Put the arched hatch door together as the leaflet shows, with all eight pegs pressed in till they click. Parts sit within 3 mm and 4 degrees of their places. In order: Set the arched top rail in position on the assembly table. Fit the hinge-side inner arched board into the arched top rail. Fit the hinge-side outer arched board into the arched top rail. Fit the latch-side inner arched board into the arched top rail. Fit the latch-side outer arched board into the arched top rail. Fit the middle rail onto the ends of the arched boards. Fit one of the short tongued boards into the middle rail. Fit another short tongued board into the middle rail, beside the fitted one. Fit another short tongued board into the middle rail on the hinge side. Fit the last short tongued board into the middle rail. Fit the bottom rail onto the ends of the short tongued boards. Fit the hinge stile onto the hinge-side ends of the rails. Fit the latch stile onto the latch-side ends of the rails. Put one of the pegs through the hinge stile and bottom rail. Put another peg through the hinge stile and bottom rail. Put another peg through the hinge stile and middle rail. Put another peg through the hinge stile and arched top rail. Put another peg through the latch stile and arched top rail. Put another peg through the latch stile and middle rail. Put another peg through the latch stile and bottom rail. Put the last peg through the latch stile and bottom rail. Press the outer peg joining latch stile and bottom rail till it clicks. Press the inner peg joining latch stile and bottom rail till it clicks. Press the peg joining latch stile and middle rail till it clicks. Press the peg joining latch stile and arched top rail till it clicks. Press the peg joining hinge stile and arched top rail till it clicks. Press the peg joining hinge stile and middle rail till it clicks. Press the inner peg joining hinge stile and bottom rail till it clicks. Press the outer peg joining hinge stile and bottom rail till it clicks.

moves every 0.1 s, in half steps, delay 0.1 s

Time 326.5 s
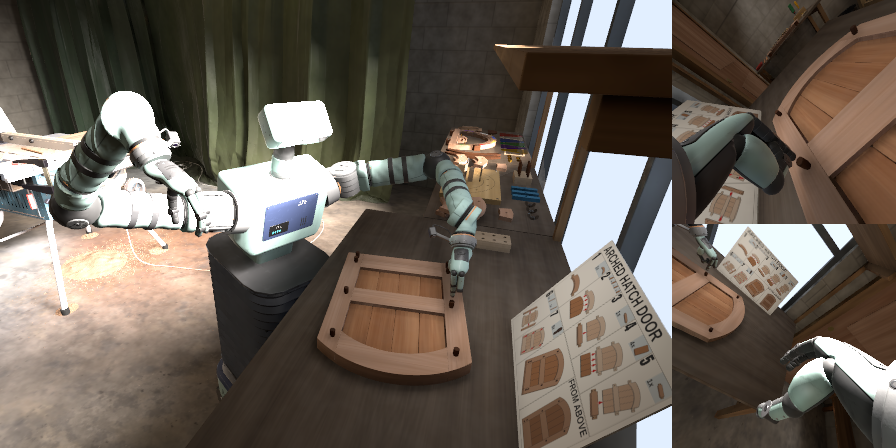C526 R437576402500600500584500446059t512503604i518575605m503575605e367581434 L577645448497599487521514597000t517463567i514460605m505464562e584591549

L499514502
L499512502
L499514502
L499520502
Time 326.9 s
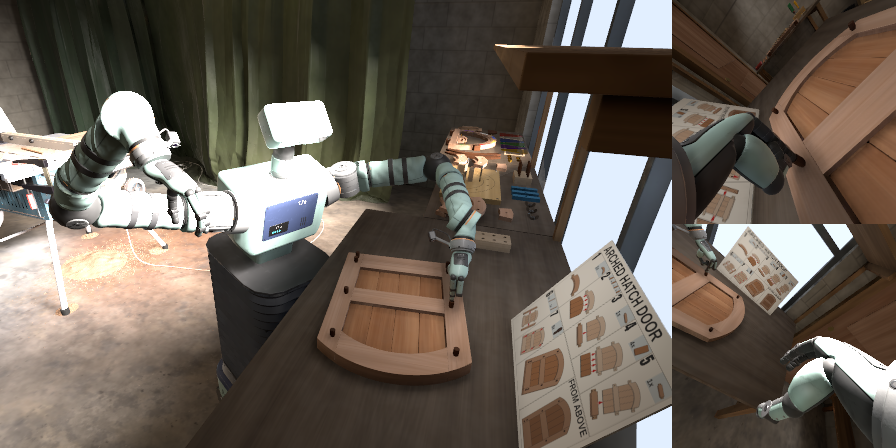C526 R437576402500600500584500446059t512503604i518575605m503575605e367581434 L577648448497599486521514597000t517463567i515460604m505464562e584592548

L501526503
L501526503
L500526504i500498501
hold
Li499497501
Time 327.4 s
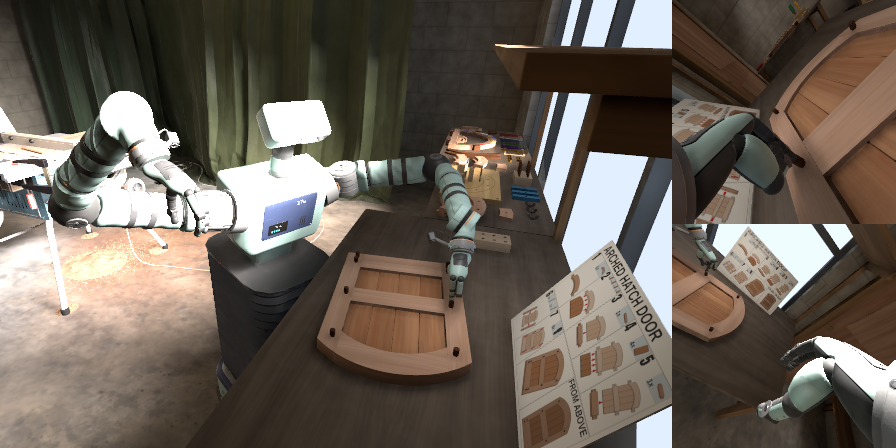C526 R437576402500600500584500446059t512503604i518575605m503575605e367581433 L577648448497599485521515597000t517463567i515462604m505464562e584593548

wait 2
L501514503i499496501
L502500505
L502480510i499496501
L505458524i499496501
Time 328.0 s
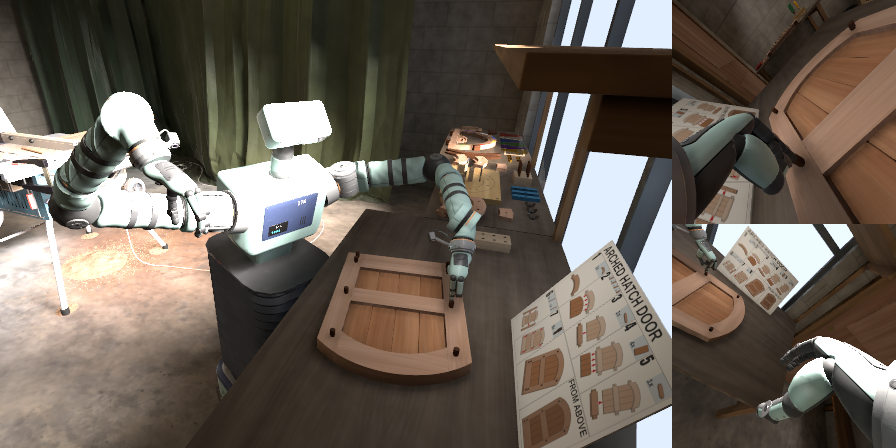C526 R437576402500600500584500446059t512503604i518575605m503575605e367581433 L577648448497599487521514597000t517463567i515461604m505464562e584593548

L510448561i500497501
L517456597i500498501e495480587
L524474620i500499500e486486607
L527494628e479492609
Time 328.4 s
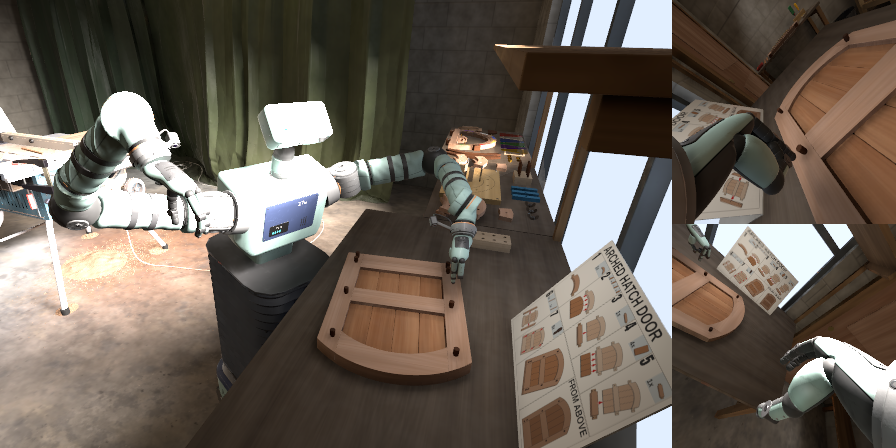C526 R437576402500600500584500446059t512503604i518575605m503575605e367581434 L580639460497599487521514597000t517463567i515460605m505464562e583589561

L525514618
L522520599
L511524564
L502522529
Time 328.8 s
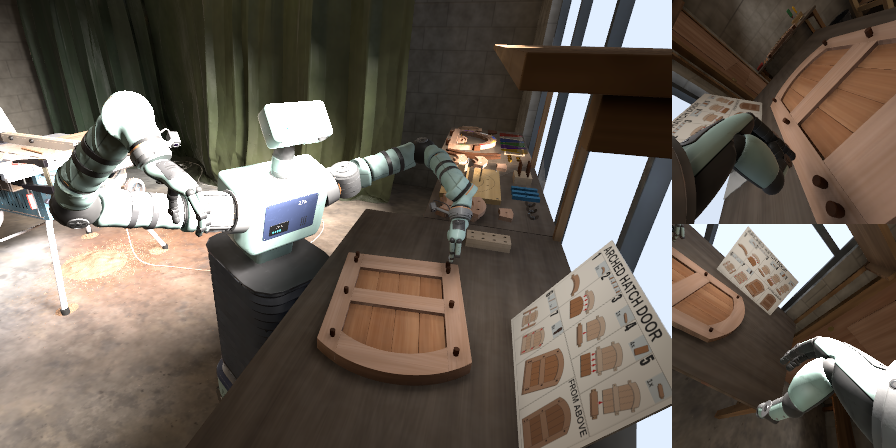C526 R437576402500600500584500446059t512503604i518575605m503575605e367581434 L586641485497599486521514597000t517463567i515459604m505464562e578587583

L500522509i500501500
L501520503
L499516502
L499512502
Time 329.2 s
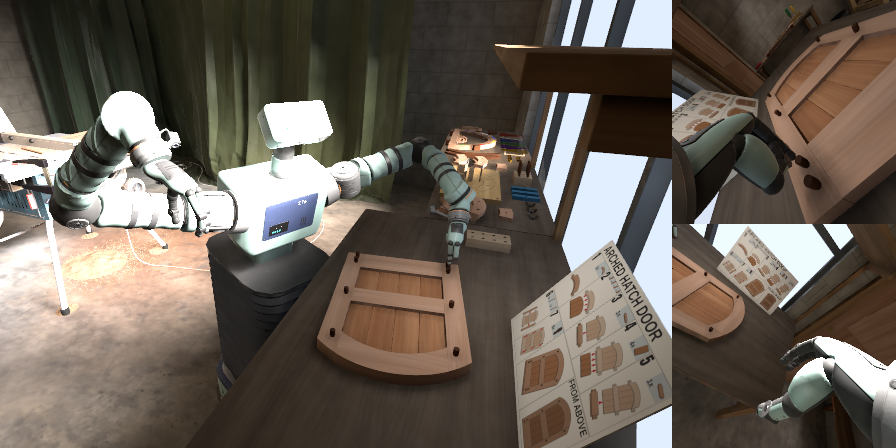C526 R437576402500600500584500446059t512503604i518575605m503575605e367581434 L586646489497599487521514597000t517463567i514460605m505464562e577588585

L499512502
L499516502
L499520502
L499524502
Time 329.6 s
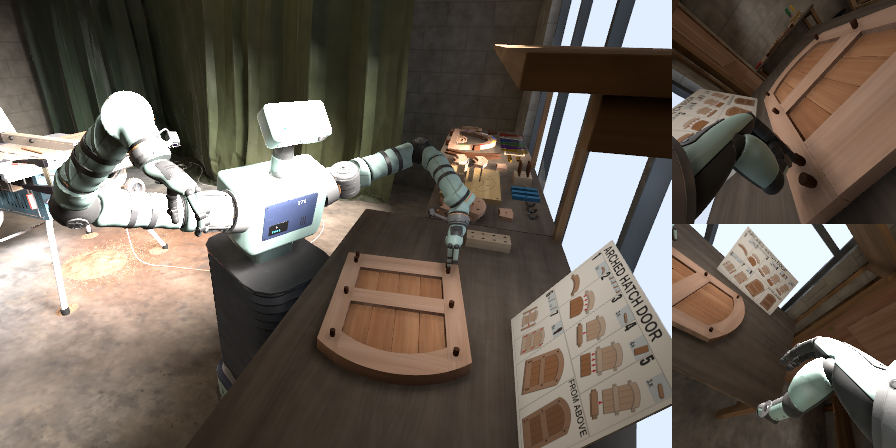C526 R437576402500600500584500446059t512503604i518575605m503575605e367581434 L586648488497599486521514597000t517463567i515461604m505464562e577589585

L501526503i500498501
hold
Li499496501
hold
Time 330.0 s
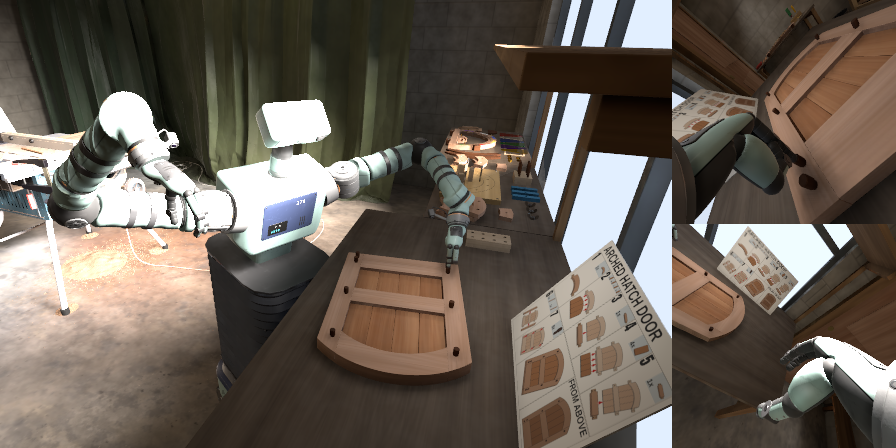C526 R437576402500600500584500446059t512503604i518575605m503575605e367581433 L586648488497599486521515597000t517463567i515463604m505464562e578589584

hold
L500512504i499493502
L502500505i499492503
L502482510
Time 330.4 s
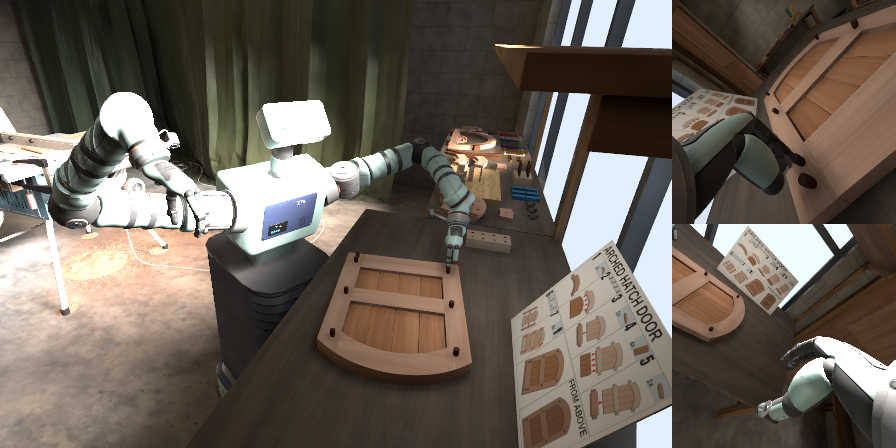C526 R437576402500600500584500446059t512503604i518575605m503575605e367581433 L586648488497599487521514597000t517463568i515462604m505464562e578589585

L503466519i499495502
L503470534i499500500
L503488543i500503499
L504508530
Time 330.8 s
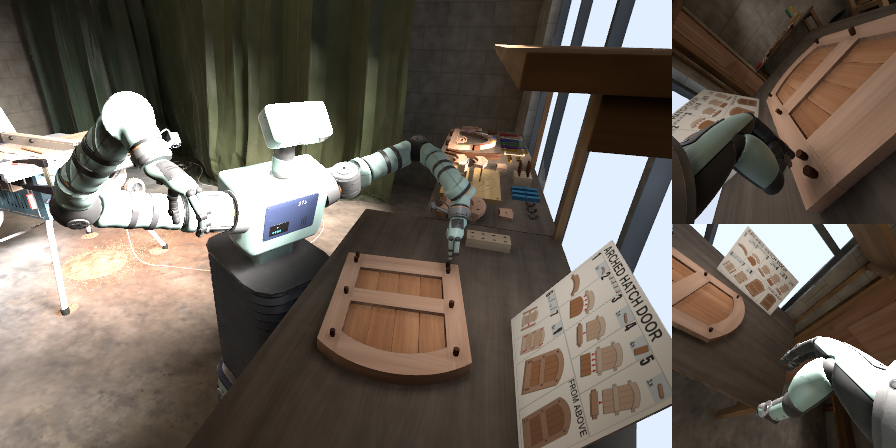C526 R437576402500600500584500446059t512503604i518575605m503575605e367581434 L587643494497599487521514597000t517463567i514457605m505464562e575587589

L502520510
L502520501
L500514500
L497510501
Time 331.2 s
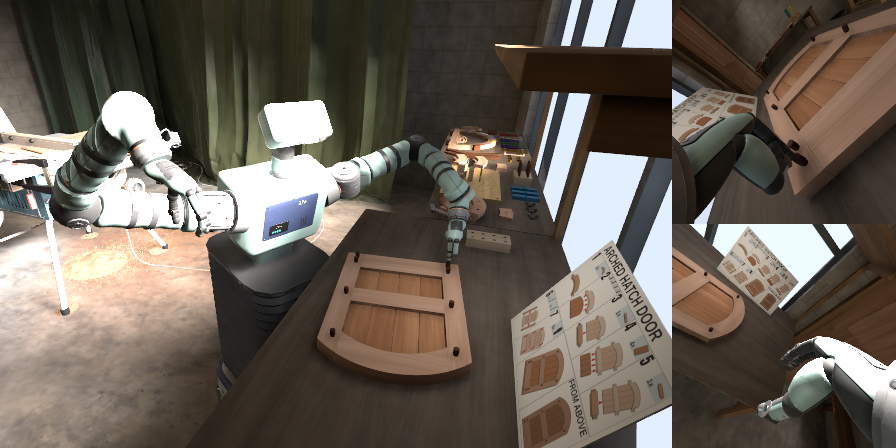C526 R437576402500600500584500446059t512503604i518575605m503575605e367581433 L588647496497599487521514597000t517463567i514459605m505464562e574587591

L497514503i500501500
L498522504
L501526503
L501526503i500499500
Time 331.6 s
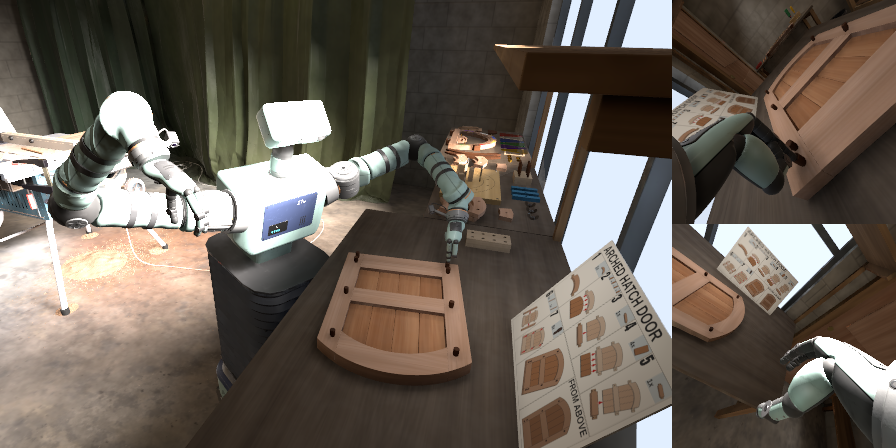C526 R437576402500600500584500446059t512503604i518575605m503575605e367581434 L588648495497599486521515597000t517463567i515461604m505464562e575588590

L500526504
L500526504i500499500
Li500499500
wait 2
L499514506i500497501
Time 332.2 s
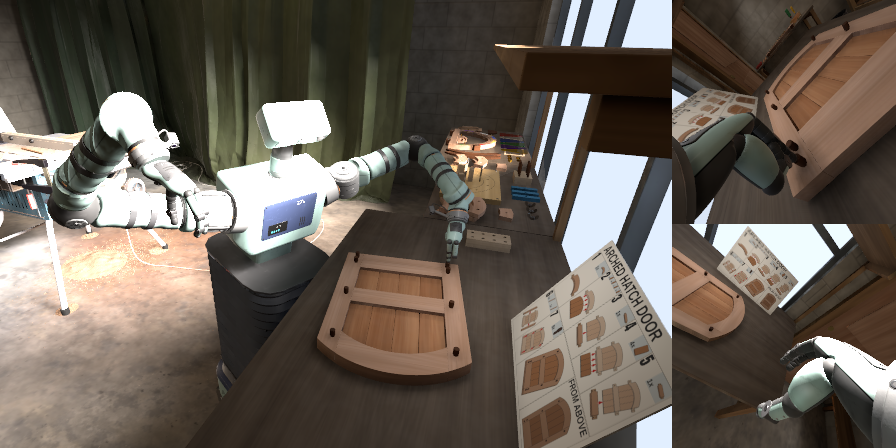C526 R437576402500600500584500446059t512503604i518575605m503575605e367581433 L588648495497599486521515597000t517464568i515463603m505464562e575588590

L499500506
L499478506
L493452510i499497501
L475424526505500498500i499499501
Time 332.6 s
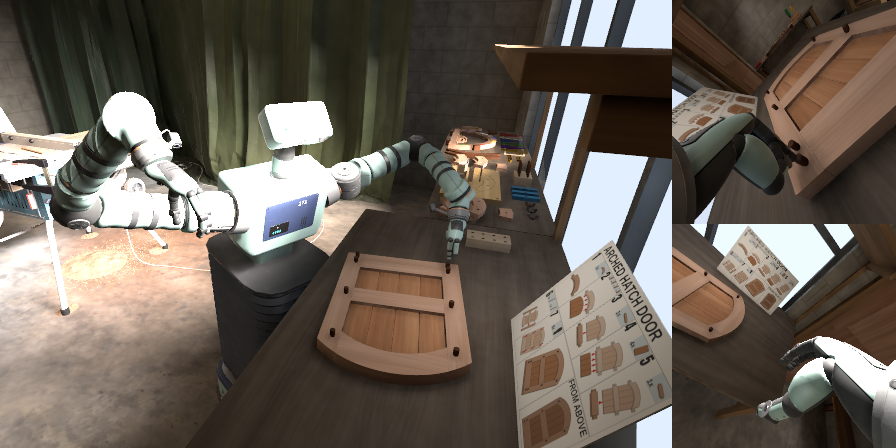C526 R438576402500600500584500446059t512503604i518575605m503575605e367581433 L588645496497599487521513597000t517463568i515462604m505464562e574588591

L458410545510500498500i499498501
L445408561514500497500
L441414566516500498500e459492550
L455438553512500498500
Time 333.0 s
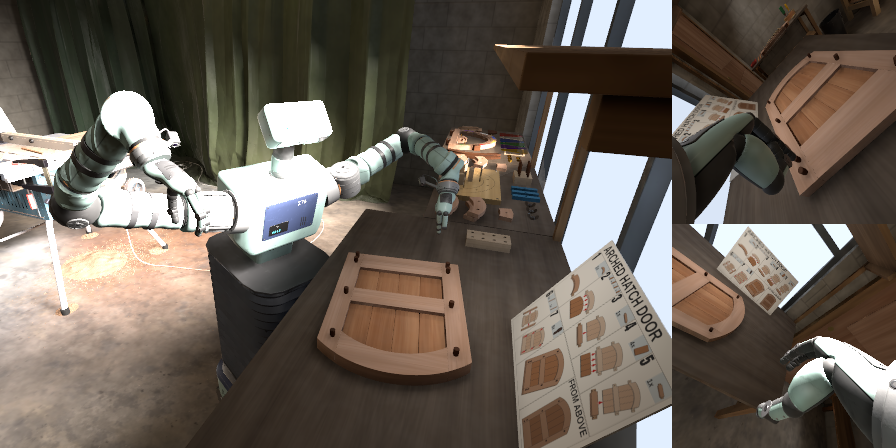C526 R437576402500600500584500446059t512503604i518575605m503575605e367581434 L579627507499600495521505598000t517463567i514460604m505464562e567583600

L472464534507500499500
L487484516
hold
L499498502501500503500
